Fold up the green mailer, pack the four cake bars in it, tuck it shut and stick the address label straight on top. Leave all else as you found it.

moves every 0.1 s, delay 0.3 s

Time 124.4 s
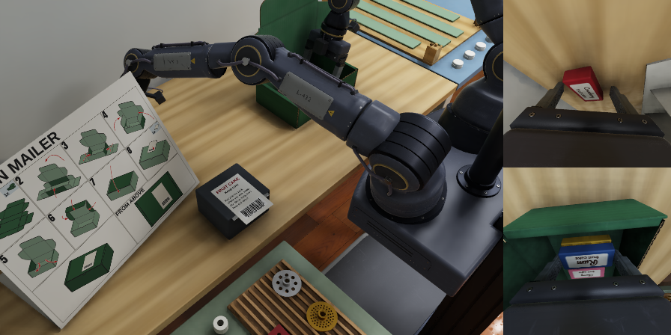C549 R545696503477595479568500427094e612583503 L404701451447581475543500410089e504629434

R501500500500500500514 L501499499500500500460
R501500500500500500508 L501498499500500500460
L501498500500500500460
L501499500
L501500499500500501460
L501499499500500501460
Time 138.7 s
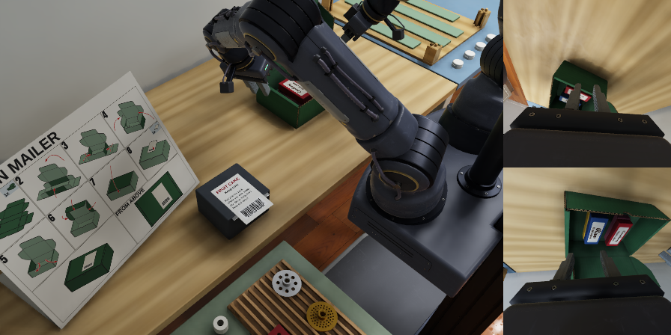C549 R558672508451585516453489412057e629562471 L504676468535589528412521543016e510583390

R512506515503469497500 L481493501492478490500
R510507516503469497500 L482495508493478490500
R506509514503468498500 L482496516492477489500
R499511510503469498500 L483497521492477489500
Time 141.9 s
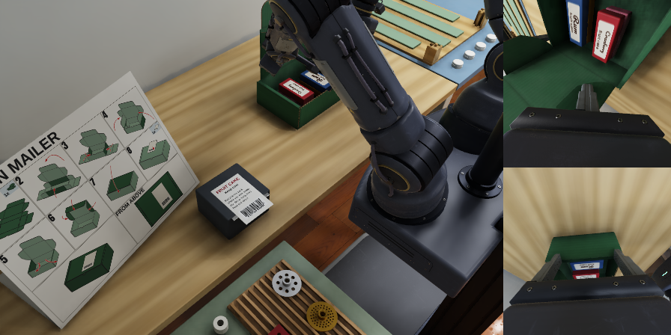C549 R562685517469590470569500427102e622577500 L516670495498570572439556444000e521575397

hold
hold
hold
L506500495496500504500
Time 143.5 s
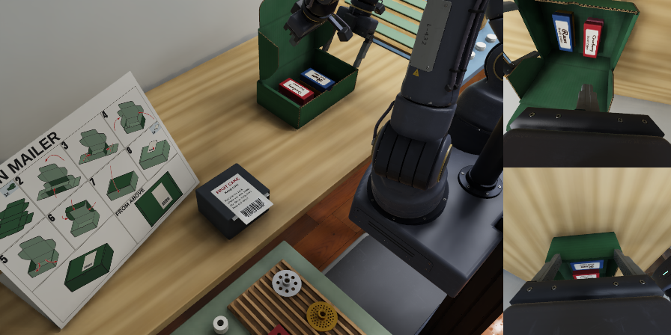C549 R562685517469590470569500427102e622577500 L525652491474586543427512433000e579563410

L479467533490500496500
L474483539491500494500
L474504537490500492500
L480529527489500490500e464536551
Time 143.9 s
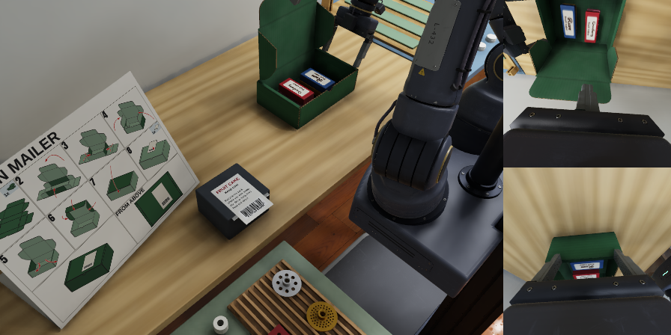C549 R562685517469590470569500427102e622577500 L523629498473591531427502432000e580565415

L490549514489501489500e474533539
L499558502490501490500
L509550490493500493500
L519529478
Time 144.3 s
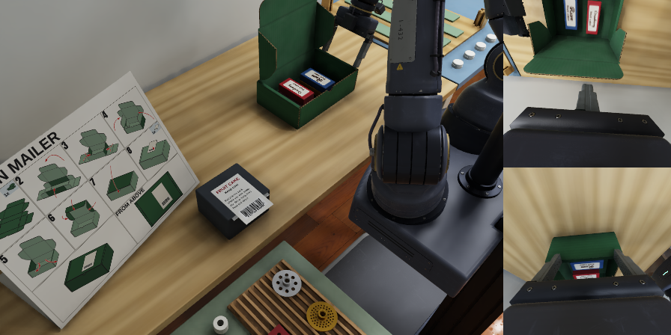C549 R562685517469590470569500427102e622577500 L514629512483597516427499432000e566578437

L525511472
L524505472502500501500
R501516498 L521506476502500502500
L517506480501500502500e520488482
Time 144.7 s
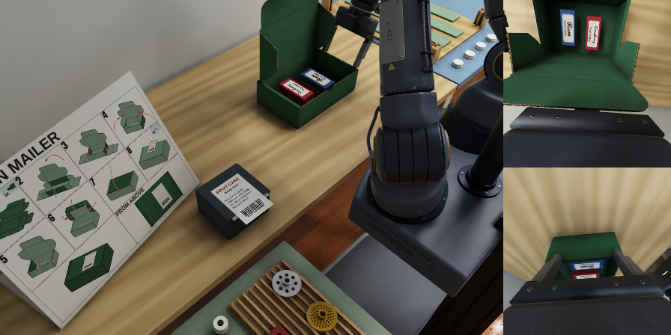C549 R562685517469590470569500427102e623577500 L517649509494600507427500432000e565582441

L514507484501500501500
L512508486501500501500
L513511485501500501500
L516514481502500502500
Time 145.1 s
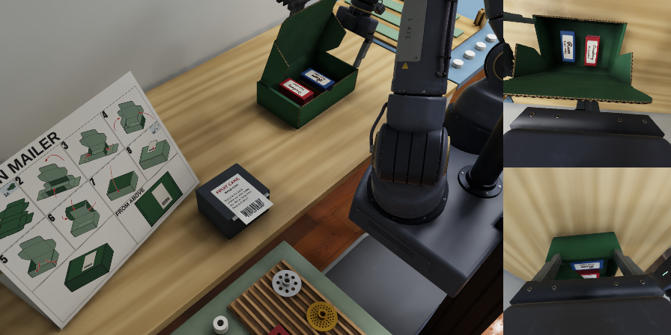C549 R562685517469590470569500427102e622577500 L526651499491599509427500432000e574574431

L519516477502500502500
L523516474502500502500
L524518473502500502500e520493479
L525520472
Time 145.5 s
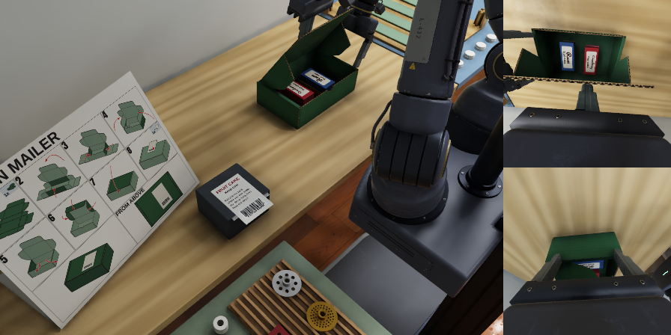C549 R562685517469590470569500427102e622577500 L532656493489599512427500432000e580570425

L524525473499500499500
L523532474497500497500
L520539477496500497500
L515543482496500497500
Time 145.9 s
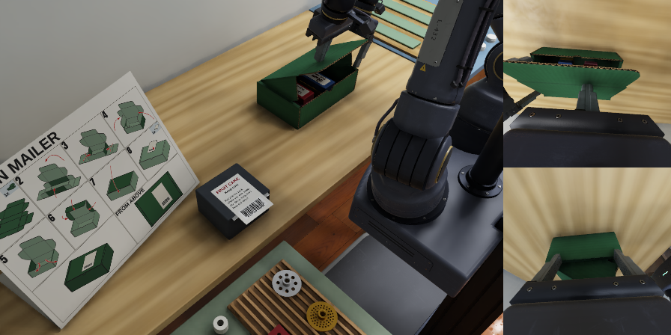C549 R562685517469590470569500427102e622577500 L542663481486598515427500432000e587567416

L512543486495500496500
L509539489494500494500
L507535492494500493500e489514529
L505536494493500494500e488517530
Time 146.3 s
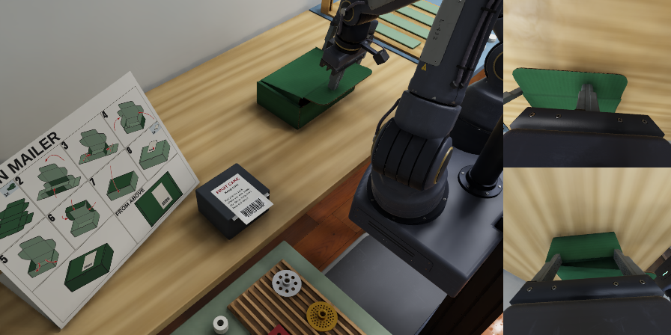C549 R562685517469590470569500427102e622577500 L551679472490599511427500432000e589568418

L503529497495500496500e489515525
L500515499e493509513
L496500503
L491487508
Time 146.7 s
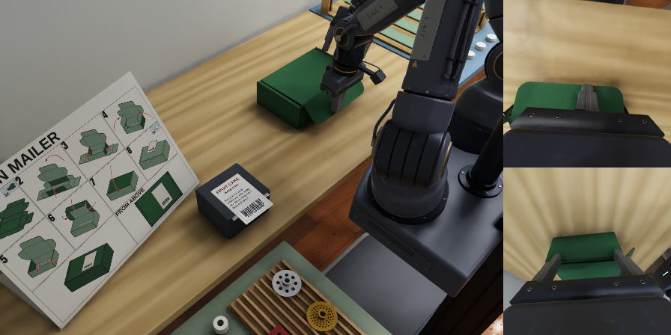C549 R562685517469590470569500427102e622577500 L554694469498600502427500432000e584574429

L488478512500500500500
L487474514
L487473514
L488473513
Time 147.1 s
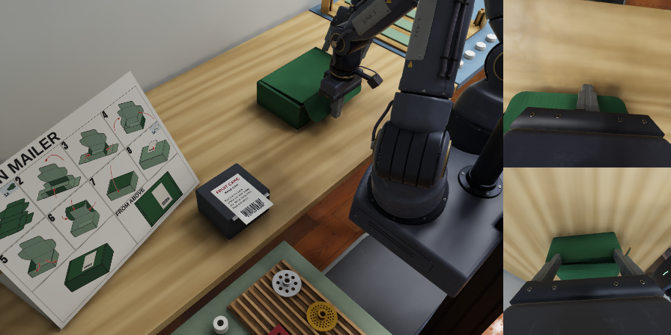C549 R562685517469590470568500427102e622577500 L554696469500600500427500432000e583575432

L488479513
L488488514
L489496513
L493502509
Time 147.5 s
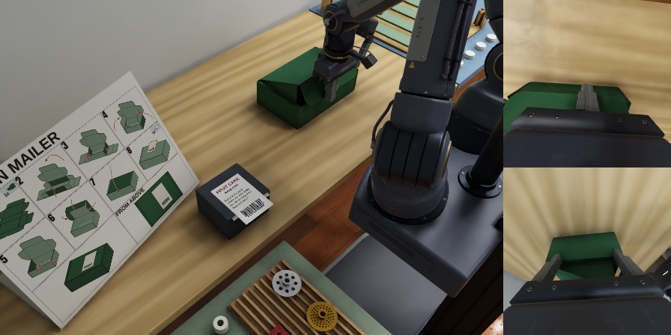C549 R562686517469590470568500427102e622577500 L549685474500600499427499432000e582573428

L497506504
L498506503
L498505502
L498505502
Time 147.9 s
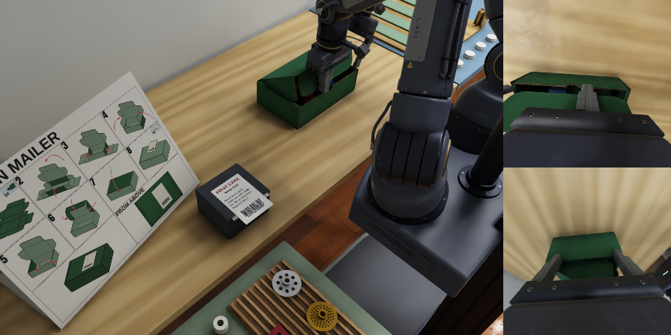C549 R562686517469590470568500427102e622577500 L546683478500600499427499432000e580573430

L499505501
hold
hold
R499495504
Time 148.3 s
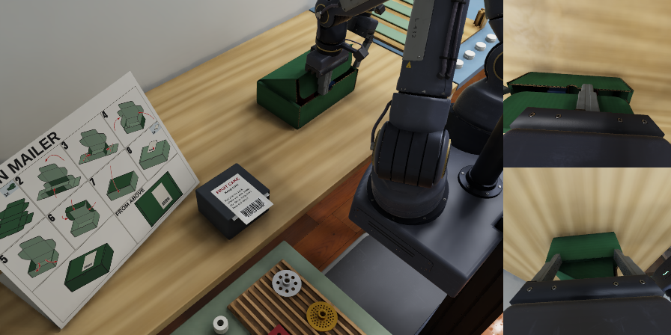C549 R562686517469590470568500427102e622577500 L546685478500600499427500432000e579574431

R496475511504502498500e502489485
R485460519505502500500e501488483 L499505501
R476458522506502502500e497492488
R468466517506502502500
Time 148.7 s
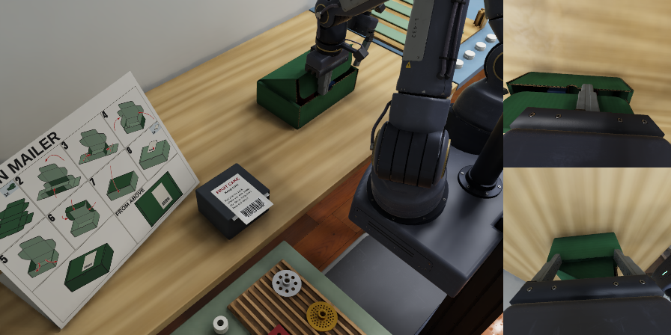C549 R562684518470591471568499427102e622577499 L546685478500600499427499432000e579574431

R464473507505502501500
R467493490503502501500
R475512477
R489519479
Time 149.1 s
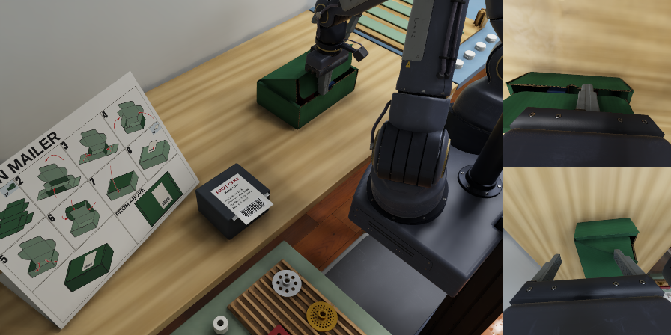C549 R551668526467592479566507425102e621573494 L546685478500600499427499432000e579574431

R499516488 L499504501
R504514494 L501499498
R504515495 L505492495e507496492
R504514496 L510483489e511490482
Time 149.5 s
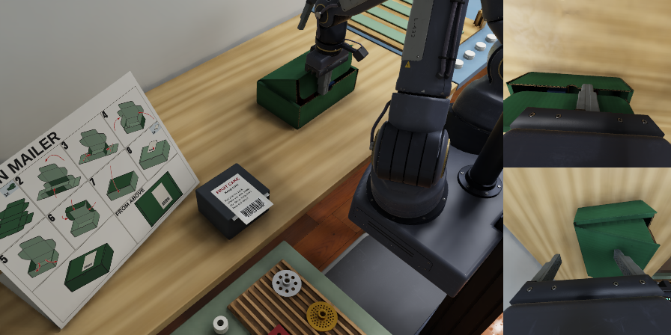C549 R543671519467592481565508424102e615574492 L546685478500600499427500432000e579574431

R503513496 L513477482e511485473
R502513497 L505474474e504482467
R501513498 L493472468e496482464
R501510498 L480473466e488483465
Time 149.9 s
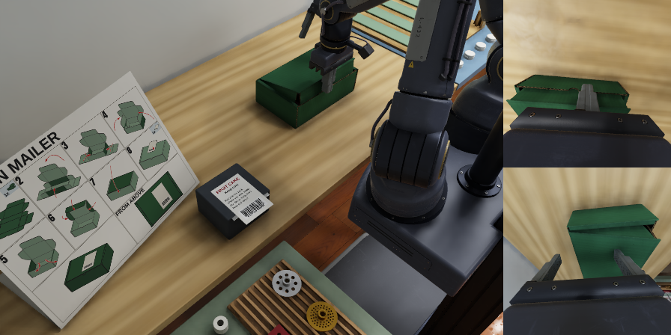C549 R544677518466592481565508424102e615575493 L548680475500600500427500432000e582572427

R500507499 L474477468e485486470
R500504499 L481487479e490492483
R501499500
R505483503
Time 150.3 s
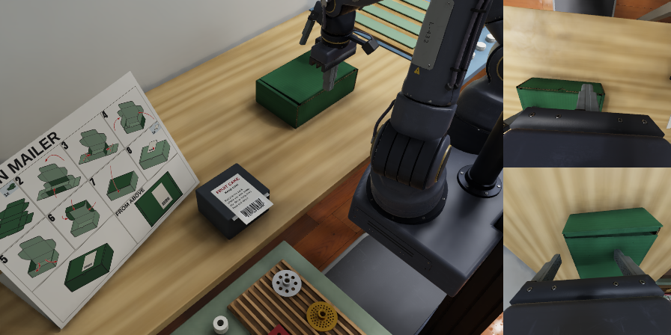C549 R545682517466592481565508424102e614577494 L544669462500600500427500432000e581564412

R510466508
R516459514 L501499499
R520464517
R514479512
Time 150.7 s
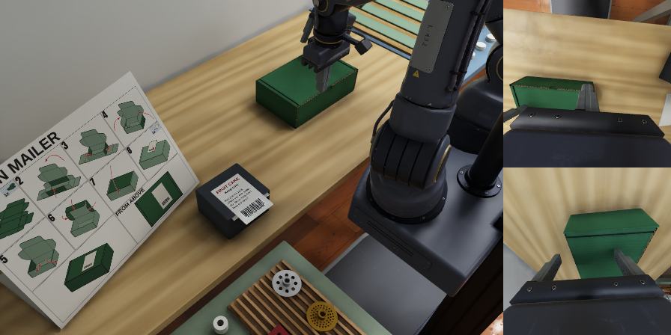C549 R546678518466592481565508424102e615576494 L541667459500600500427500432000e578562407

hold
R500499499
hold
hold
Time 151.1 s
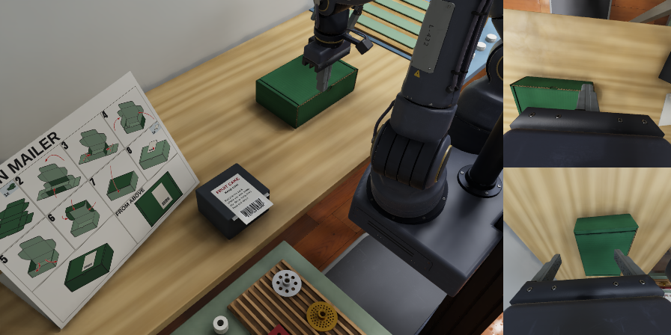C549 R552666524466592481565508424102e623571492 L541667459500600500427500432000e578562407

hold
B496499501
B484496505
B468492510
B456490514
